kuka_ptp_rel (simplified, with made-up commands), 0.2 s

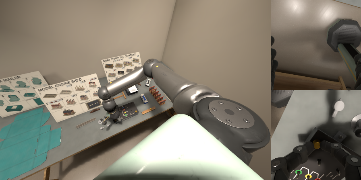R joints 78 23 -105 102 -73 -15 139, 442 -82 59, 0 -1 -100, 87 48 0, 9, tips 0 -12 145, 23 89 140, 0 14 147, -23 91 139. L joints 12 145 -26 128 -48 37 -146, 317 484 383, 0 0 -100, 0 -100 0, 126, tips 0 76 145, 23 -74 147, 0 -74 147, -23 -74 147. Torso joints 868. Base. Head -34 49. Camera 119 -42 742, 54 -37 -75, -57 -82 0

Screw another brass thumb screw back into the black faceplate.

R: PTP_REL {A1 1.71, A2 -0.51, A3 -2.16, A4 0.29, A5 1.51, A6 0.97, A7 -16.37}
R: GRIP(9.8)
R: SET_thumb({thumb_x 0.0, thumb_y -1.0, thumb_z 0.0})
R: SET_middle({middle_x 0.0, middle_y 1.6, middle_z 0.0})
L: PTP_REL {A1 0.02, A2 0.06, A3 0.00, A4 -0.08, A5 -0.03, A6 0.13, A7 -0.08}
